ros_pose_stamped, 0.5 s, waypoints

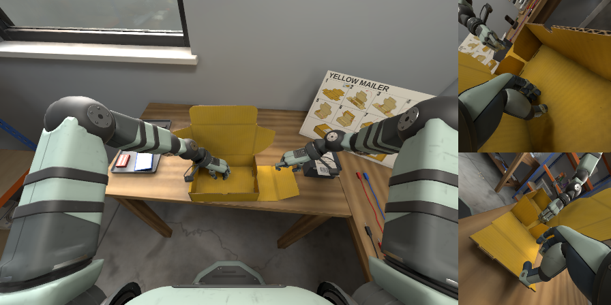R 479 -219 63, 1 11 -99, 2 99 11, 28, tips 12 12 90, 13 68 91, 5 36 62, -8 34 55. L 480 38 15, 2 -1 -100, -4 100 -1, 20, tips 13 -23 104, 18 -57 105, 3 -56 105, -10 -57 102. Base. Head 0 52. Camera 127 0 623, 62 0 -78, 0 -100 0
right_pose: {position: {x: 0.4791, y: -0.2194, z: 0.0629}, orientation: {x: 0.011, y: 0.998, z: 0.057, w: 0.006}}
right_gripper: {position: 0.0278}
right_thumb: {thumb_x: 0.0124, thumb_y: 0.0120, thumb_z: 0.0902}
right_index: {index_x: 0.0129, index_y: 0.0683, index_z: 0.0913}
right_middle: {middle_x: 0.0054, middle_y: 0.0364, middle_z: 0.0622}
right_ring: {ring_x: -0.0084, ring_y: 0.0340, ring_z: 0.0552}
left_pose: {position: {x: 0.4795, y: 0.0382, z: 0.0152}, orientation: {x: -0.020, y: 1.000, z: -0.004, w: 0.012}}
left_gripper: {position: 0.0204}
left_thumb: {thumb_x: 0.0126, thumb_y: -0.0234, thumb_z: 0.1043}
left_index: {index_x: 0.0178, index_y: -0.0568, index_z: 0.1054}
left_middle: {middle_x: 0.0032, middle_y: -0.0560, middle_z: 0.1052}
left_ring: {ring_x: -0.0101, ring_y: -0.0566, ring_z: 0.1025}
base: {forward: 0.0000, left: 0.0000, turn_left: 0.000}
head: {pan: -0.001, tilt: 0.900}

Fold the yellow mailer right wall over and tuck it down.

right_pose: {position: {x: 0.4806, y: -0.2171, z: 0.0312}, orientation: {x: 0.011, y: 0.995, z: 0.098, w: 0.004}}
right_gripper: {position: 0.0300}
right_thumb: {thumb_x: 0.0124, thumb_y: 0.0097, thumb_z: 0.0910}
right_index: {index_x: 0.0127, index_y: 0.0681, index_z: 0.0912}
right_middle: {middle_x: 0.0055, middle_y: 0.0362, middle_z: 0.0618}
right_ring: {ring_x: -0.0084, ring_y: 0.0340, ring_z: 0.0550}
left_pose: {position: {x: 0.4785, y: 0.0389, z: 0.0037}, orientation: {x: -0.019, y: 1.000, z: -0.003, w: 0.010}}
left_gripper: {position: 0.0053}
left_thumb: {thumb_x: 0.0108, thumb_y: -0.0277, thumb_z: 0.1037}
left_index: {index_x: 0.0170, index_y: -0.0548, index_z: 0.1054}
left_middle: {middle_x: 0.0033, middle_y: -0.0552, middle_z: 0.1052}
base: {forward: 0.0000, left: -0.0001, turn_left: 0.000}
